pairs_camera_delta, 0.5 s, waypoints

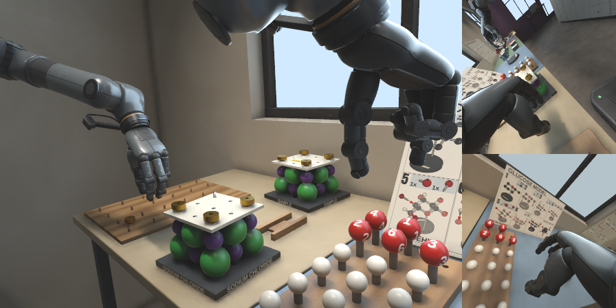R 168 4 340, 8 98 21, 97 -12 20, 40, tips 17 8 124, 27 84 125, 6 44 75, -13 40 67. L -179 78 713, 8 98 20, -62 -11 77, 38, tips 17 -19 124, 26 -74 125, 6 -74 125, -13 -40 67. Base. Camera 329, -8 -98 -20

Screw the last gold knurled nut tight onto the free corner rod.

R: position x=+0 y=+0 z=+0 rotation rx=+0.0 ry=+0.0 rz=+0.0 grip=-1 thumb thumb_x=+0 thumb_y=+0 thumb_z=+0 index index_x=+0 index_y=+0 index_z=+0 middle middle_x=+0 middle_y=+0 middle_z=+0 ring ring_x=+0 ring_y=+0 ring_z=+0 | L: position x=-70 y=+31 z=+106 rotation rx=+0.1 ry=-0.1 rz=+0.2 grip=+1 thumb thumb_x=+0 thumb_y=+0 thumb_z=+0 index index_x=+0 index_y=-1 index_z=+0 middle middle_x=+0 middle_y=-1 middle_z=+0 ring ring_x=+0 ring_y=+0 ring_z=+0 | base forward=+0 left=+0 turn_left=+0.0
